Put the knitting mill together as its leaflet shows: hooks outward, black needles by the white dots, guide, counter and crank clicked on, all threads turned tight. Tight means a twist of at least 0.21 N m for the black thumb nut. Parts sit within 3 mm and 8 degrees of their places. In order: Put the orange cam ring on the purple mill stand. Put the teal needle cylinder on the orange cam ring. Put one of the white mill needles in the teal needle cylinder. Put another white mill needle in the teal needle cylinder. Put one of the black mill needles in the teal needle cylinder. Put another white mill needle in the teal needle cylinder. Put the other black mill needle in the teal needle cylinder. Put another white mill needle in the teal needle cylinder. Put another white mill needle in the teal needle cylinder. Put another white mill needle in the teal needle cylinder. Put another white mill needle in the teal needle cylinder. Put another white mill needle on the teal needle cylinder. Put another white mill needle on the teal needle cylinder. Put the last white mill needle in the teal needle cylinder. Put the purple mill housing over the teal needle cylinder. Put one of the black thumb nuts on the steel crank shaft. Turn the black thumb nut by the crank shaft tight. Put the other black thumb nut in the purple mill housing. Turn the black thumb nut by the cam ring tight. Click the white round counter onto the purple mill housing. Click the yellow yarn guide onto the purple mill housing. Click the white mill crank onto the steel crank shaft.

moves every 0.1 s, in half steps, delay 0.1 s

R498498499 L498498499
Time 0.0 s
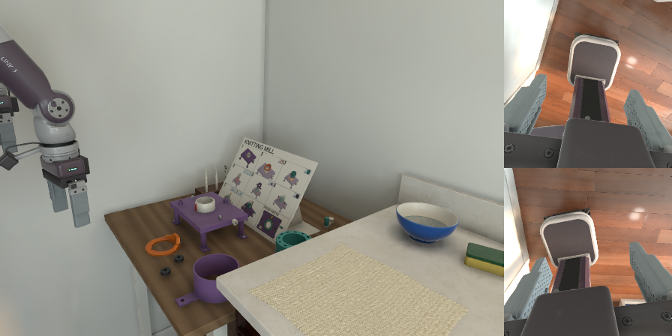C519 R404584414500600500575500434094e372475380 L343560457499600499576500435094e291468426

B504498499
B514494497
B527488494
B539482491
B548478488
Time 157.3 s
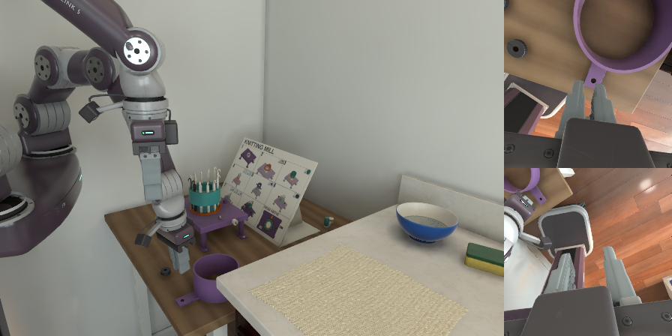C519 R457559387500600500527500404037e399464381 L455632431509599510569501427012e424511439

L497522485
L499504497
hold
hold
hold
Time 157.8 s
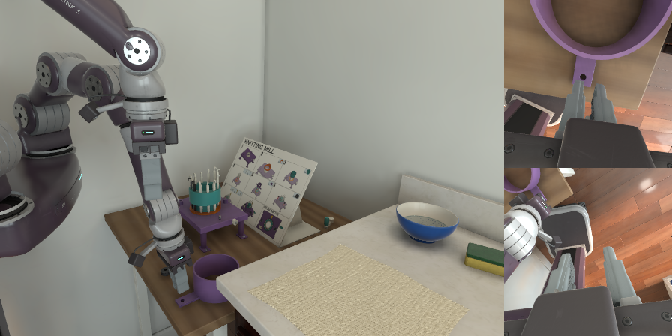C519 R457559387500600500527500404037e399464381 L455639426511599508559500420012e424518435

hold
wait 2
L498500504500502500532
hold
L497498501
hold
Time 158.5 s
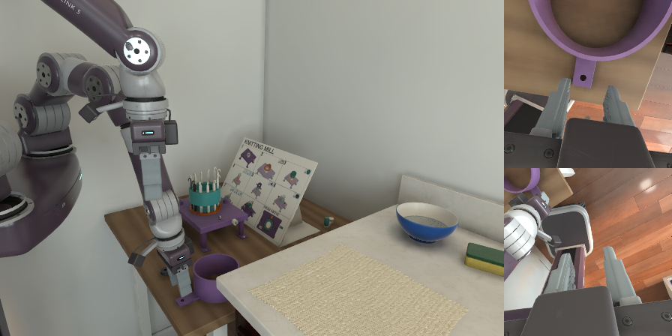C519 R457559387499600500527500404037e399464381 L455639426511599508559500419044e424518436

L496504503
L495514509
L496526512
L499534511
L500536509
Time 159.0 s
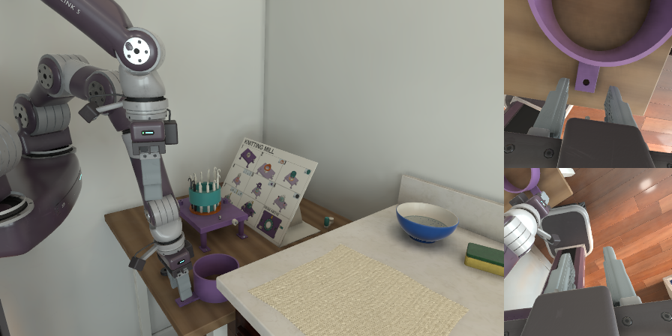C519 R457559387500600500527500404037e399464381 L455644428511599508559500419044e425521436

L502532505
L501524503499500497500
L498516504
L499508502
hold
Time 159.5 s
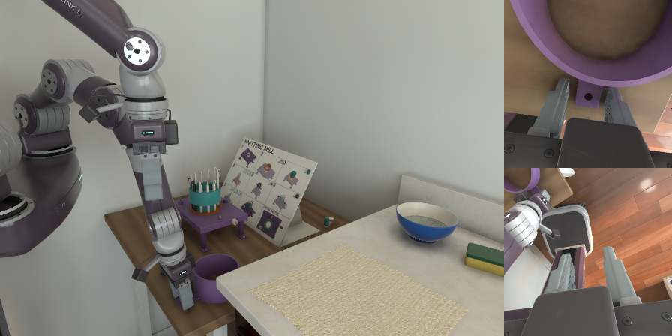C519 R457559387499600500527500404037e399464381 L455651429511599508559500419044e426528436

hold
hold
L499502502500500500460
L499502502500500500460
L501502498499500497460
L500502500501500498490
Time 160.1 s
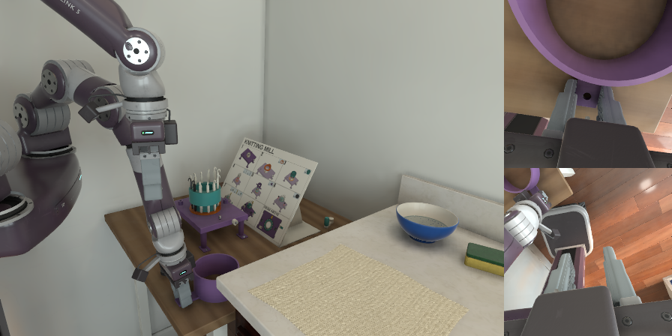C519 R456559387500600500527500404037e399464381 L455651429511599508559500419028e426529436

L500502500500500500490
L499502502500500500490
hold
hold
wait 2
L499482502
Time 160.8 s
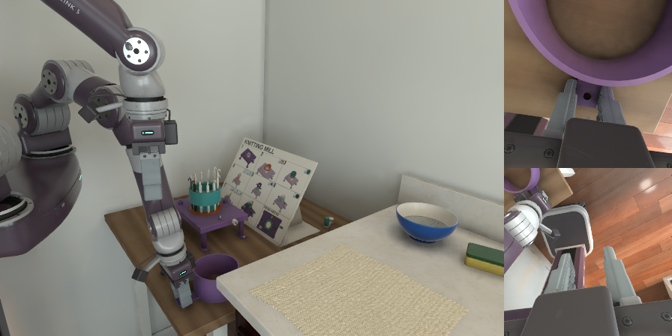C519 R457559387500600500527500404037e399464381 L455651429511599508559500419028e426529436

L500458504500496500500
L501428514500486500500
L502406526500476500500
L505392539500462500500
L507384547500452500500
